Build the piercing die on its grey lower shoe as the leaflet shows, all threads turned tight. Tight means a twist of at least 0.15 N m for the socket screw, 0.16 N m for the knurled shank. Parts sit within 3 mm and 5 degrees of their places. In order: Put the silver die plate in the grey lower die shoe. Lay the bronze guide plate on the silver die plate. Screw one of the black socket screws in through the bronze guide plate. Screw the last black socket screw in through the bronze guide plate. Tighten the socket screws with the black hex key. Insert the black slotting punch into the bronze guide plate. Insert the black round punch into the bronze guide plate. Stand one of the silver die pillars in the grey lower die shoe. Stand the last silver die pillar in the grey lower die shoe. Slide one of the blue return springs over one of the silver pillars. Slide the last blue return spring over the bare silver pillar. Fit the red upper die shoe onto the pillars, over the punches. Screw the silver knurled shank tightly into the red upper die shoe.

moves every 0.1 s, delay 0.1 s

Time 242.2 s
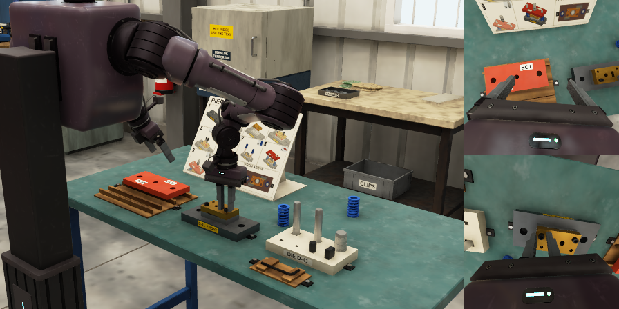C518 R497664630500600500411500545020e527574566 L447641682541586529558500419110e342592675

R500499500500446499500
R499499499500442499500
R499499499500442500500e504489507
R499499499500442500500
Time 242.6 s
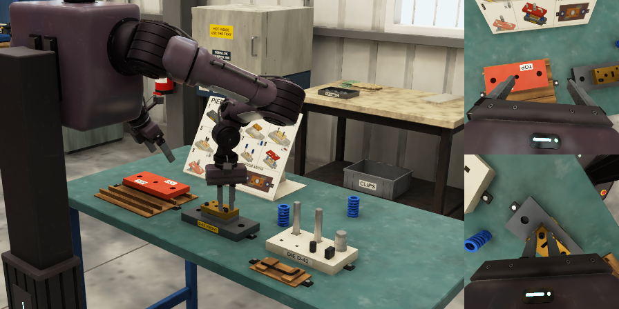C518 R497664631500600501404500474020e528571568 L447641682541586529558500419110e342593675

R499499500500442500500
R499500499500442500500
R499500499500442500500e503488507
R499499498500442500500
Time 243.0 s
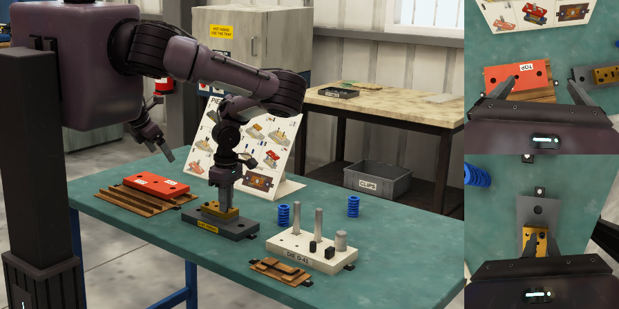C518 R497664631500600500459500409020e529567570 L447641682541586530558500419110e342593675

R500499499500442500500
R500500499500442500500
R499499499500441500500
R499499499500441500500e501487510
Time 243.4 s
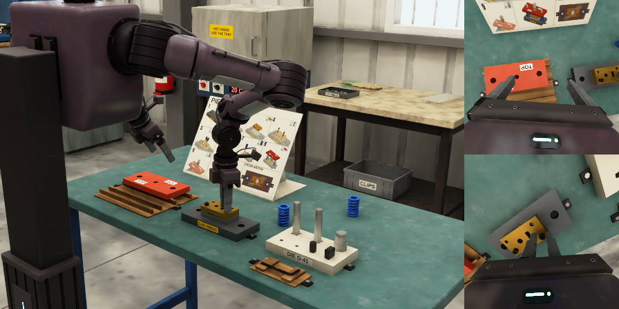C518 R497664630500600500545500411020e530562573 L447641682541586529558500419110e342593675

R500499499500442500500
R500499499500442501500
R499500499500442501500
R500499499500442500500e500486511
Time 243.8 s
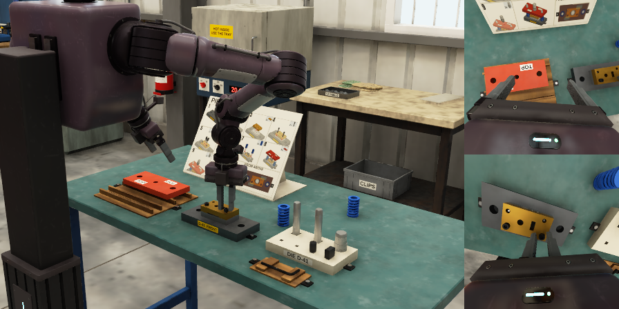C518 R497664630500600499598500479020e531557577 L447641682541586529558500419110e342592675

R500499499501442500500
R500499499500442500500
R500499499500442500500
R499500499500442500500e498492508
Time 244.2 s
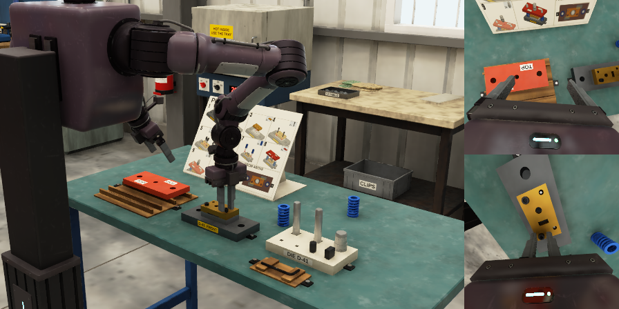C518 R497664630500600499578500562020e531551581 L447641682541586529558500419110e342593675

R499500499500442500500
R500499499500442500500
R500499500500457500500
R499499500500481500500
